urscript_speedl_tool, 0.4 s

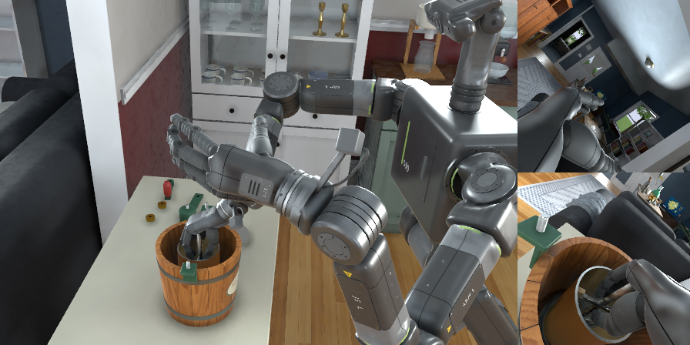R -119 808 983, -9 100 -2, -99 -9 8, 17, tips 15 31 124, 24 63 125, 7 62 125, -10 41 64, -22 40 57. L -42 285 619, -33 -16 93, 93 11 35, 96, tips 15 12 123, 21 -106 124, 4 -106 125, -13 -107 122, -28 -104 102. Base. Camera 964, 2 50 87, 100 -4 0

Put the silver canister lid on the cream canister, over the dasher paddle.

speedl(in_tool([0.001, 0.002, -0.020, 0.00, 0.00, 0.00]), a=5) # right
rq_move(211) # right
set_thumb([0.000, 0.000, 0.000]) # right
set_index([0.000, 0.000, 0.000]) # right
set_middle([0.000, 0.000, 0.000]) # right
set_ring([0.000, -0.002, 0.004]) # right
set_little([0.002, 0.000, 0.004]) # right
speedl(in_tool([0.000, 0.000, 0.000, 0.00, 0.00, 0.00]), a=5) # left
rq_move(0) # left
set_thumb([0.000, 0.000, 0.000]) # left
set_index([0.000, 0.000, 0.000]) # left
set_middle([0.000, 0.000, 0.000]) # left
set_ring([0.000, 0.000, 0.000]) # left
set_little([0.000, 0.000, 0.000]) # left
set_base([0.000, 0.000, 0.000])
